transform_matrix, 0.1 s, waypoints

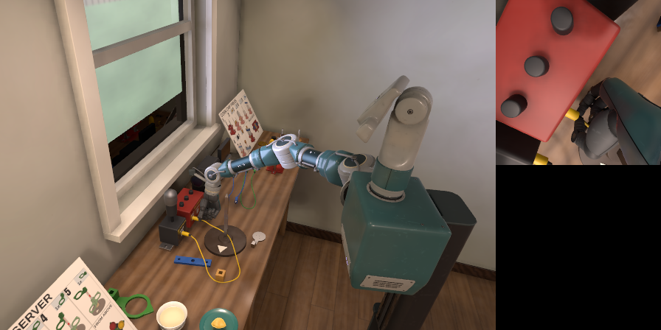R 558 -433 42, 27 72 -64, -14 -63 -76, 0, tips 15 39 106, 18 56 108, 7 44 64, -10 41 57, -22 41 52. Base. Camera 312 648 1006, 5 -85 -52, -99 -9 6
matrix: 0.953 -0.137 0.272 0.558 -0.295 -0.632 0.717 -0.433 0.073 -0.763 -0.642 0.042; gripper: 0.000; thumb: 0.015 0.039 0.106; index: 0.018 0.056 0.108; middle: 0.007 0.044 0.064; ring: -0.010 0.041 0.057; little: -0.022 0.041 0.052
base: 0.000 0.000 0.000

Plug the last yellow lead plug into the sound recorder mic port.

matrix: 0.952 -0.136 0.276 0.569 -0.299 -0.625 0.721 -0.432 0.074 -0.768 -0.636 0.044; thumb: 0.019 0.050 0.101; index: 0.020 0.045 0.102; middle: 0.007 0.044 0.063; ring: -0.010 0.041 0.056; little: -0.021 0.041 0.051
